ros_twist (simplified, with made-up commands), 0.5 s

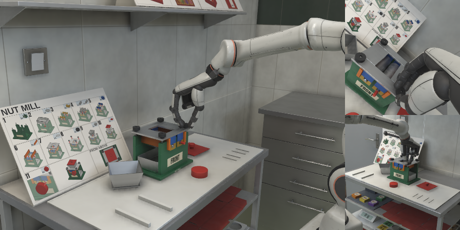R 628 46 170, 5 2 -100, 94 33 5, 11, tips 17 51 175, 34 80 177, 9 88 178, -15 61 79, -31 60 72. Base. Camera -190 907 530, 69 -67 -27, -69 -72 2

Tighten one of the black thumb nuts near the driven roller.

twist: {linear: {x: -0.003, y: 0.003, z: 0.000}, angular: {x: 0.01, y: 0.01, z: -0.42}}
gripper: {position: 0.000}
thumb: {thumb_x: 0.002, thumb_y: 0.001, thumb_z: -0.002}
index: {index_x: 0.000, index_y: 0.000, index_z: 0.000}
middle: {middle_x: 0.000, middle_y: 0.000, middle_z: 0.000}
ring: {ring_x: 0.000, ring_y: 0.000, ring_z: 0.000}
little: {little_x: 0.000, little_y: 0.000, little_z: 0.000}
cmd_vel: {linear: {x: 0.000, y: 0.000}, angular: {z: 0.000}}
